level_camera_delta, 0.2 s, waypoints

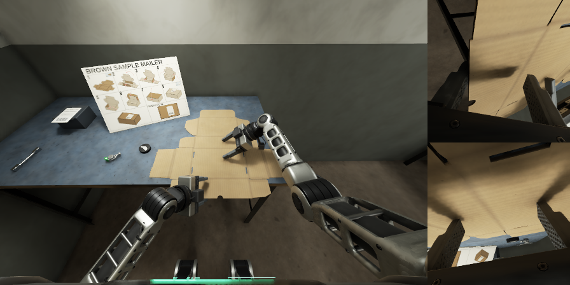R 53 500 410, -72 70 0, 0 0 -100, 90. L -36 506 218, 44 75 50, 1 -56 83, 64. Base. Head 0 49. Camera 518, 0 75 66, 100 0 0

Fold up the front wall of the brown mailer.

R501506499500500499500 L501477511500500500499 B500500500 E501500
